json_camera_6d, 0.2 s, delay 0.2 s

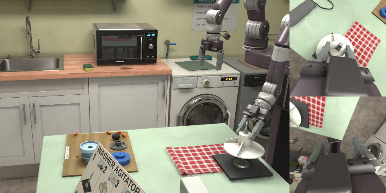R 310 -148 1632, -3 94 34, -64 -28 71, 94. L 409 153 1396, -55 81 -21, -66 -26 71, 51. Base. Camera 761, 2 -94 -34
{"right": {"position": [0.310, -0.148, 1.632], "rotation": [-0.764, 0.198, -0.614, -0.644, -0.275, 0.713], "gripper": 0.094}, "left": {"position": [0.409, 0.153, 1.396], "rotation": [-0.517, -0.523, -0.677, -0.657, -0.265, 0.706], "gripper": 0.051}, "base": [0.000, 0.000, 0.000]}

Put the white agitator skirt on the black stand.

{"right": {"position": [0.310, -0.148, 1.632], "rotation": [-0.764, 0.198, -0.614, -0.644, -0.276, 0.713], "gripper": 0.094}, "left": {"position": [0.408, 0.200, 1.411], "rotation": [-0.517, -0.523, -0.678, -0.658, -0.264, 0.706], "gripper": 0.041}, "base": [0.000, 0.000, 0.000]}
